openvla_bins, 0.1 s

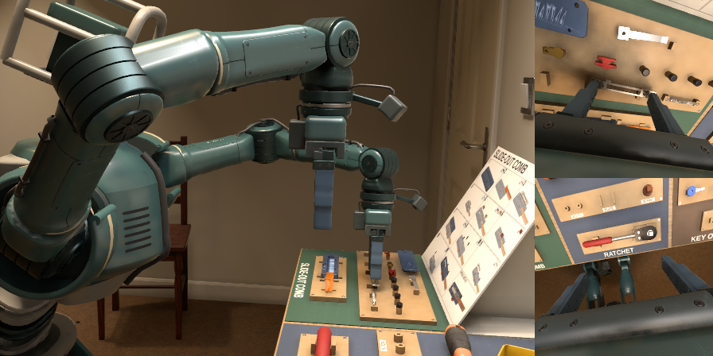R 71 39 821, -2 98 18, -8 17 -98, 110. L 213 179 1262, -3 100 7, -12 7 -99, 76. Base. Camera 432, 2 -98 -18

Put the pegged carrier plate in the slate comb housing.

128 128 128 128 128 128 255 128 130 128 128 128 128 177 128 128 128
